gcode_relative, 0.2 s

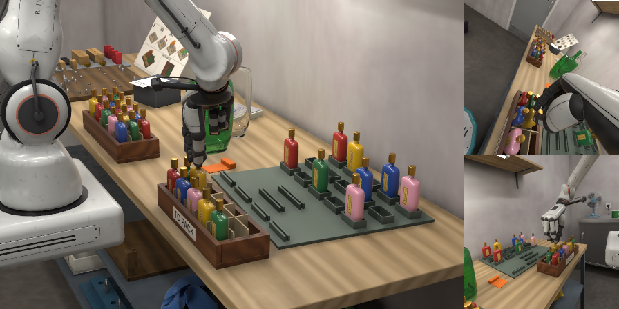R 425 109 152, 2 3 -100, 29 96 3, 5, tips 22 53 176, 34 77 178, 9 80 178, -14 61 79, -31 60 72. Base. Camera -211 -1328 742, 42 84 -35, 89 -45 0

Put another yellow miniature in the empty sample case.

G91 G1 X0.1 Y0.0 Z-14.2 A0.0 B0.0 C0.0 S0.0
